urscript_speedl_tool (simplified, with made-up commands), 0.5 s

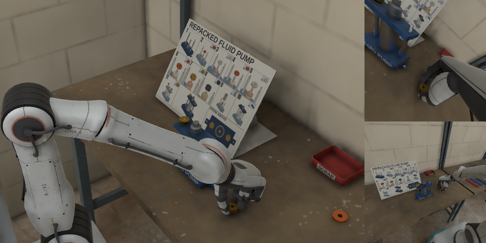R 138 1077 1047, 0 100 1, 70 0 71, 21, tips 21 43 176, 34 85 178, 9 85 177, -15 61 79, -31 59 72. Base. Camera 1104, 0 60 80, 100 0 0

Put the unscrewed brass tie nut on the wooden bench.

speedl(in_tool([-0.001, -0.001, 0.010, 0.00, 0.00, 0.00]), a=5)
rq_move(243)
set_thumb([0.000, 0.000, 0.000])
set_index([0.000, 0.000, 0.000])
set_middle([0.000, 0.000, 0.000])
set_ring([0.000, 0.000, 0.000])
set_little([0.000, 0.000, 0.000])
set_base([0.000, 0.000, 0.000])
